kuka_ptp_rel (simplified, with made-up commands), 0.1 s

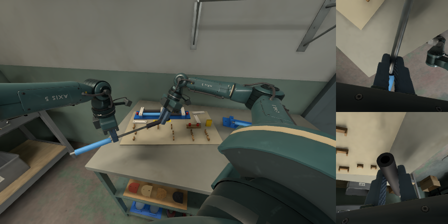R joints 82 75 -80 100 -66 76 122, 445 -314 941, 8 50 -86, -99 17 1, 20. L joints 111 -11 -117 62 -56 75 144, 481 -97 941, 0 1 -100, -99 16 0, 9. Torso joints 341. Base. Head -40 34. Camera 97 -57 1287, 63 -53 -56, -65 -76 0

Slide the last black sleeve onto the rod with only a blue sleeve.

R: PTP_REL {A1 1.31, A2 -0.86, A3 -1.33, A4 0.63, A5 -0.12, A6 -0.73, A7 1.39}
R: GRIP(0.0)
L: PTP_REL {A1 0.09, A2 -0.03, A3 0.07, A4 -0.11, A5 0.07, A6 0.16, A7 -0.05}
L: GRIP(0.1)
SET_torso({t1 -1.3})
